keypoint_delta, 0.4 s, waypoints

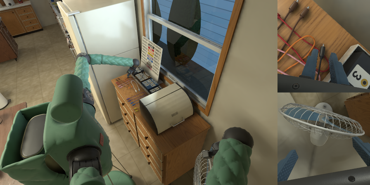R 272 713 281, 0 100 0, -29 0 96, 110. L -211 1092 1468, -44 86 26, 51 0 86, 24. Base. Camera 1142, -6 68 73, 100 9 0

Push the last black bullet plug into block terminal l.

R500500500 L490531505503502497504502497 B500500500
